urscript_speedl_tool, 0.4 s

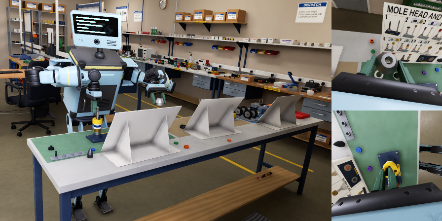R -385 433 1535, 1 100 -1, -63 1 77, 10. L -6 376 1650, 31 74 -60, -89 0 -46, 57. Base. Camera 1438, 2 25 97, 100 -9 0

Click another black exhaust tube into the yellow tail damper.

speedl(in_tool([-0.010, 0.013, 0.035, 0.00, 0.00, 0.00]), a=5) # right
rq_move(255) # right
speedl(in_tool([0.000, 0.000, 0.000, 0.00, 0.00, 0.00]), a=5) # left
rq_move(145) # left
set_base([0.000, 0.000, 0.000])
